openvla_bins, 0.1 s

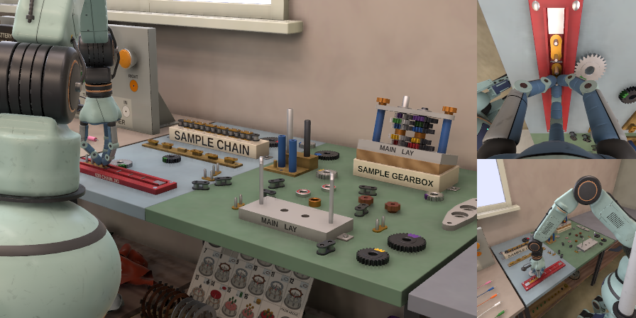R -315 -1 1610, 0 96 28, 94 -10 32, 1, tips 0 -9 146, 8 4 146, -7 4 146. Base. Camera 480, -1 -96 -28

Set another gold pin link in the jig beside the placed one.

128 128 128 128 128 128 0 128 125 130 132 130 131 124 130 131 128 128 128
